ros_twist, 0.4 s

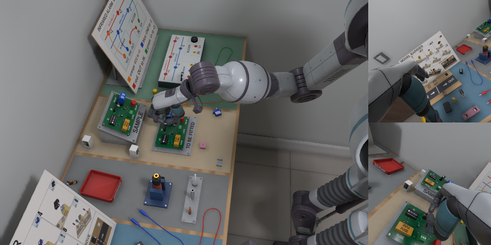R 633 -106 51, 5 1 -100, 100 5 5, 0, tips 24 46 133, 27 70 135, 9 55 79. L 433 517 258, 0 0 -100, -100 0 0, 119, tips 21 13 152, 30 -130 154, 6 -130 154. Base. Camera 365 715 1091, 15 -62 -77, -97 -23 0

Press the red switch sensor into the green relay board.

right_twist: {linear: {x: 0.000, y: -0.001, z: 0.005}, angular: {x: 0.00, y: 0.00, z: 0.00}}
right_gripper: {position: 0.000}
right_thumb: {thumb_x: 0.000, thumb_y: 0.000, thumb_z: 0.000}
right_index: {index_x: 0.000, index_y: 0.000, index_z: 0.000}
right_middle: {middle_x: 0.000, middle_y: 0.000, middle_z: 0.000}
left_twist: {linear: {x: 0.000, y: 0.000, z: 0.000}, angular: {x: 0.00, y: 0.00, z: 0.00}}
left_gripper: {position: 0.119}
left_thumb: {thumb_x: 0.000, thumb_y: 0.000, thumb_z: 0.000}
left_index: {index_x: 0.000, index_y: 0.000, index_z: 0.000}
left_middle: {middle_x: 0.000, middle_y: 0.000, middle_z: 0.000}
cmd_vel: {linear: {x: 0.000, y: 0.000}, angular: {z: 0.000}}
